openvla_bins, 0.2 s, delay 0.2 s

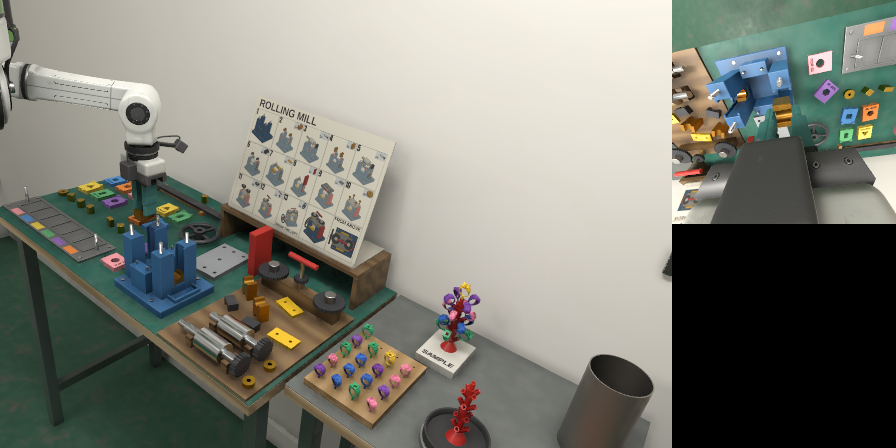R -426 -38 1174, -12 88 46, -79 -37 50, 23. Base. Camera 741, 12 -88 -46

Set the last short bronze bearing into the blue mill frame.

127 136 133 128 128 128 0 128 128 128
